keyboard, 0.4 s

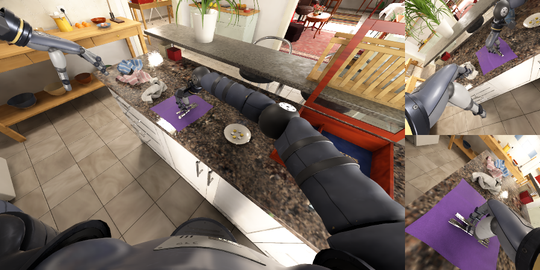R -96 457 535, 0 100 0, -79 0 61, 6, tips 15 35 124, 21 56 126, 4 56 126, -13 50 121, -28 52 109. L -373 230 414, 0 100 0, -60 0 -80, 96, tips 15 12 123, 21 -106 124, 4 -106 125, -13 -107 122, -28 -104 102. Base. Head 6 52. Camera 484, 0 78 62, 100 0 0

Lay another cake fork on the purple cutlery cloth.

R> d1 f3 s1 x6
